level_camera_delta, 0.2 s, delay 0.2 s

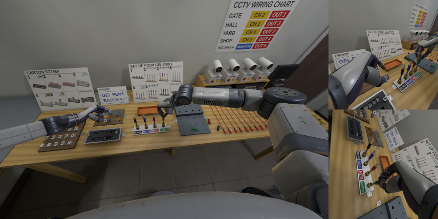R -3 519 415, 0 100 0, -84 0 54, 2, tips 15 39 124, 23 55 125, 6 57 125, -10 42 56, -22 42 51. L -305 482 372, 72 68 12, -13 30 -94, 10, tips 15 -29 124, 15 -64 125, 7 -44 74, -10 -40 66, -21 -39 60. Base. Head -7 49. Camera 657, 0 75 66, 100 0 0

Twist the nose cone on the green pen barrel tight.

R498500500500586500498t502516494i498491497m500491495r500501500l500500500 L500500500500500500501t500500500i500500500m500500499l500500500 B500500500
